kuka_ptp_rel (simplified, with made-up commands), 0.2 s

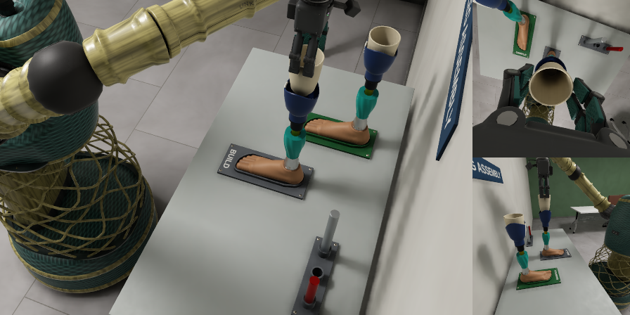R joints 136 22 62 74 -48 -96 -127, 792 -85 453, 0 0 -100, -18 -98 0, 72. Torso joints 440. Base. Camera 809 -921 1192, -12 59 -80, 98 20 0

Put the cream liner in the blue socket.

PTP_REL {A1 -1.19, A2 1.05, A3 -0.03, A4 2.51, A5 -1.18, A6 2.03, A7 1.03}
GRIP(68.9)
